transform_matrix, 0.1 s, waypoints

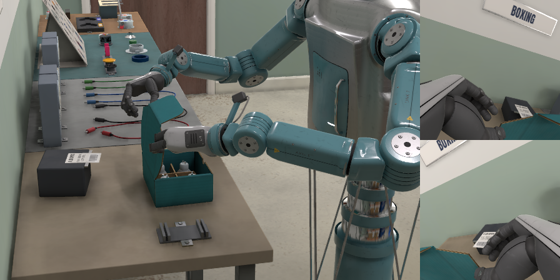R 583 -155 155, 10 89 -45, 99 -10 1, 22, tips 15 28 124, 21 65 125, 4 65 125. L 586 166 182, 13 -86 -49, -99 -8 -12, 21, tips 15 -29 124, 21 -65 125, 4 -65 125. Base. Camera 880 1497 724, -26 -90 -36, -96 28 0
right matrix: 0.041 0.995 0.096 0.583 0.447 -0.104 0.888 -0.155 0.893 0.006 -0.449 0.155; gripper: 0.022; thumb: 0.015 0.028 0.124; index: 0.021 0.065 0.125; middle: 0.004 0.065 0.125
left matrix: -0.064 -0.989 0.133 0.586 -0.503 -0.083 -0.860 0.166 0.862 -0.121 -0.492 0.182; gripper: 0.021; thumb: 0.015 -0.029 0.124; index: 0.021 -0.065 0.125; middle: 0.004 -0.065 0.125
base: 0.000 0.000 0.000

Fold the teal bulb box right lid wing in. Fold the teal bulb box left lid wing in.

right matrix: 0.046 0.994 0.103 0.592 0.422 -0.113 0.899 -0.149 0.905 0.002 -0.425 0.157
left matrix: 0.008 -0.997 0.075 0.596 -0.446 -0.070 -0.892 0.168 0.895 -0.026 -0.445 0.161; gripper: 0.022; thumb: 0.015 -0.028 0.124; middle: 0.004 -0.066 0.125
